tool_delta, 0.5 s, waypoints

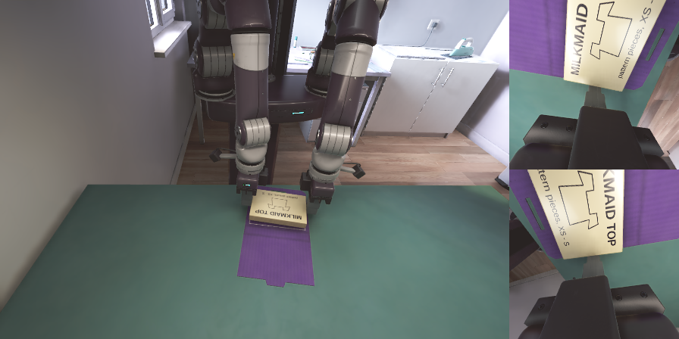R 10 485 441, -1 100 1, -10 1 -99, 0. L 186 486 422, 1 100 -1, 10 1 100, 0. Base. Camera 516, 4 64 76, 100 -6 0

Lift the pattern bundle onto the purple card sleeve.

R505507505499502496500 L504500505500501496501 B500500500
